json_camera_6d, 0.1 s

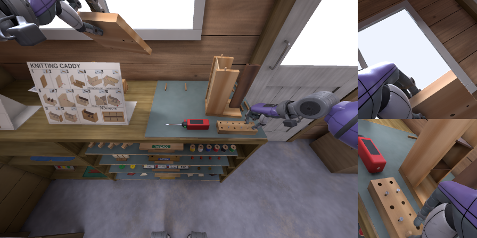R 326 24 541, 0 65 76, -49 -66 57, 9, tips 15 29 125, 15 63 125, 6 44 74, -10 40 66. L -198 -237 295, 21 -13 97, -18 97 17, 12, tips 13 -33 125, 24 -59 124, 5 -60 125, -11 -43 56. Base. Head 1 49. Camera 501, 0 -66 -75
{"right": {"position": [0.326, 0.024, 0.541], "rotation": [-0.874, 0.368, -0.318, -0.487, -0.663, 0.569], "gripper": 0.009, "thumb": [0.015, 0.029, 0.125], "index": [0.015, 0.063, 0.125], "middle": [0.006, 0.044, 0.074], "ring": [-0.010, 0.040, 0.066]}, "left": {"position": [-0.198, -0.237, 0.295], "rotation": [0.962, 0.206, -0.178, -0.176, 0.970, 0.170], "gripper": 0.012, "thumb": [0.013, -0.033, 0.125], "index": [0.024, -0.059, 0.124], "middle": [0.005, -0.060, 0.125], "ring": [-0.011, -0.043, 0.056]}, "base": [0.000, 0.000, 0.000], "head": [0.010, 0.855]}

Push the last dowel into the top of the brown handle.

{"right": {"position": [0.326, 0.029, 0.548], "rotation": [-0.873, 0.368, -0.319, -0.487, -0.662, 0.570], "gripper": 0.009, "thumb": [0.015, 0.029, 0.125], "index": [0.015, 0.063, 0.125], "middle": [0.006, 0.044, 0.074], "ring": [-0.010, 0.041, 0.066]}, "left": {"position": [-0.198, -0.237, 0.294], "rotation": [0.962, 0.207, -0.177, -0.176, 0.969, 0.172], "gripper": 0.000, "thumb": [0.015, -0.069, 0.107], "index": [0.021, -0.042, 0.117], "middle": [0.005, -0.042, 0.115], "ring": [-0.011, -0.043, 0.056]}, "base": [0.000, 0.000, 0.000], "head": [0.010, 0.855]}
